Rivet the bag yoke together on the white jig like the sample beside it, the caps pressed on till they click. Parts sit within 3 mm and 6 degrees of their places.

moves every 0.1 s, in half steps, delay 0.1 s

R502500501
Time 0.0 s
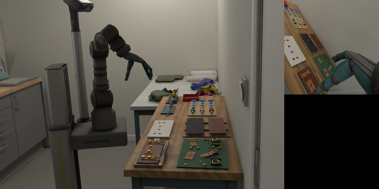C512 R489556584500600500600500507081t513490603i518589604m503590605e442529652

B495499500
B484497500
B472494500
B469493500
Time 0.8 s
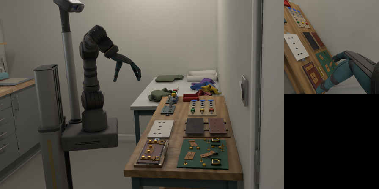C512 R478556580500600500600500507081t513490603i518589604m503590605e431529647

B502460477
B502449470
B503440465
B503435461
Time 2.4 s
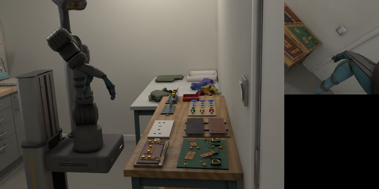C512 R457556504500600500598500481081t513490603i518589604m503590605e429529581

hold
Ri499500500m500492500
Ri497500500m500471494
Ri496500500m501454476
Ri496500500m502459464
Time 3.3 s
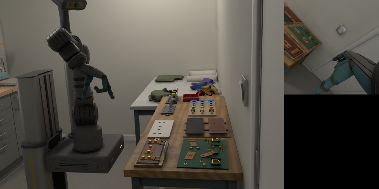C512 R457556504500600500598500481060t513490603i513588604m505537567e429529581

R506504501t500503501i500496501m500500496
R523516508t500508501i500491498
R543530517t500511497i500488492
R565548525t500512492i500490489
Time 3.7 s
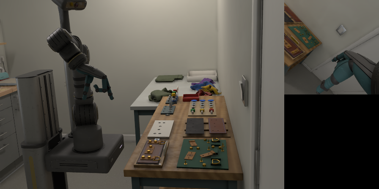C512 R459557505500600500598500481050t513495604i513579605m505537562e429528583

R584564533t500511487i500491488
R597574537t500510489i500491493
R604580543t500511493i501490496
R607582544t500510497i501491499
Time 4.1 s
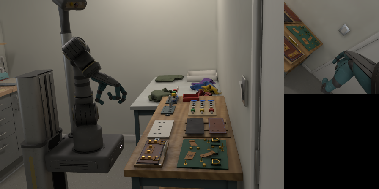C512 R471567510500600500598500481029t513510592i513566592m505537562e430528588

R607584544t501511499i501488500
R607584544t501510500i501493501
R608584542t501507500i500495500
R608584542t501505500i501497500
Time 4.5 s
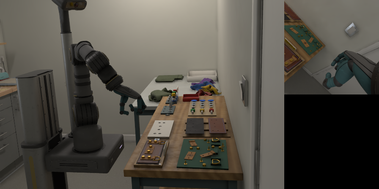C512 R488580517500600500598500481011t514522591i514555592m505537562e430528590

R608584542t500500499i500498499
R607584544t500505497i502488495m500500499
R607582544t500499500i500499500m500500501
R607584544t501503499i501497499m499500500
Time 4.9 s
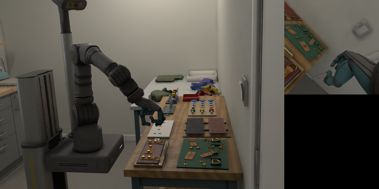C512 R505594524500600500598501481003t514527589i516548590m505537562e434528585

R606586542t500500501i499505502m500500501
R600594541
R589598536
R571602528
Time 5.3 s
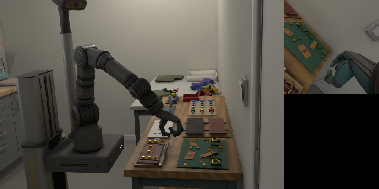C512 R521608531499600500598501481004t515527590i515551591m505536563e441531578

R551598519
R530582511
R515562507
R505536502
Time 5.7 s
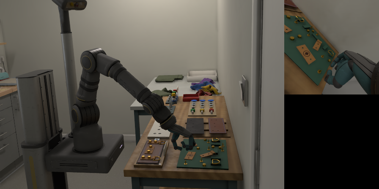C512 R529621534500600501598501481005t514527590i515552591m505536563e447534572

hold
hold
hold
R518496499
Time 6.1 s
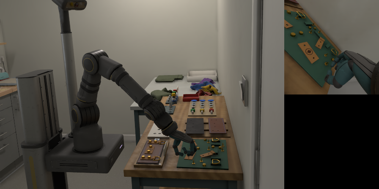C512 R530626534500600500598500481005t514527590i515552591m505536563e448535570

R536494499
R546498496
R543504497
R529504498
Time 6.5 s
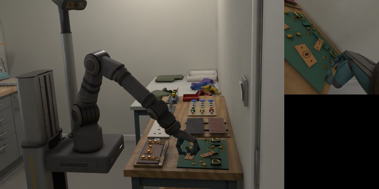C512 R535626534500600500598500481005t514527590i515552591m505536563e452537569

hold
hold
R502500501
hold
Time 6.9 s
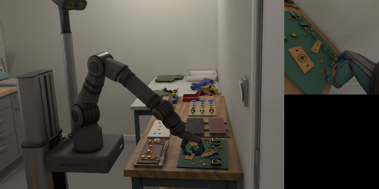C512 R537626534500600500598500481005t514527590i515552591m505536563e454538568

hold
R502512501500498500500
R502524501
R503534499
R501536498
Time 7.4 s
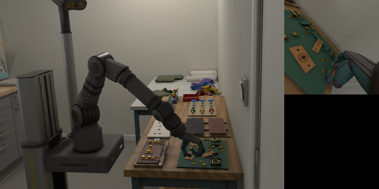C512 R538629534500600500598500482005t514527590i515552591m505536563e454539567

R501530498
R500524500
hold
hold
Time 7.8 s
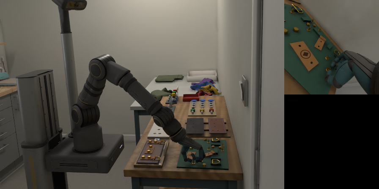C512 R538633534500600500598500482005t514527590i515552591m505536563e455540565

hold
Rt500503500i500497500
Rt500506500i500495500
hold
Ri500495500
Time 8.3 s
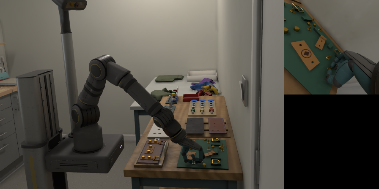C512 R538634534500600500598500482000t514530590i515549592m505536563e455540565

Rt500502500i501495500
Rt500500501i500499500
Rt500500499i500499499m500500499
Rt501502497i501497497m500500497
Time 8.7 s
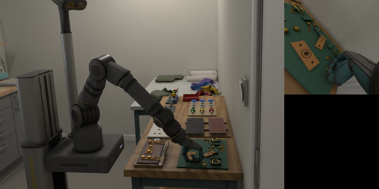C512 R538634534500600500598500482000t514532591i516546592m505536563e455540565

hold
Rt501504498i501496498m500500497
Ri500497499m500500497
Rt500503500
